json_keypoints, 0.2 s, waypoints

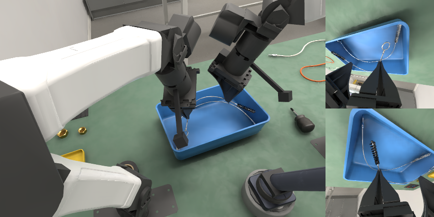R 241 -23 92, 22 30 -93, -66 75 9, 1. L 212 113 105, 26 -32 -91, 45 88 -18, 2. Camera -92 219 500, 66 -10 -74, -25 -96 -10
{"right": {"points": [214.6, -58.6, 203.5, 247.7, -30.6, 91.1, 233.5, -14.6, 92.9]}, "left": {"points": [179.9, 152.0, 214.3, 216.5, 122.8, 103.3, 206.9, 103.9, 107.2]}}

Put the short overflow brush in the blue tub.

{"right": {"points": [206.2, -63.8, 176.6, 238.8, -33.1, 64.8, 224.1, -19.6, 66.1]}, "left": {"points": [171.8, 154.9, 191.1, 207.3, 124.0, 80.2, 196.9, 107.2, 83.4]}}
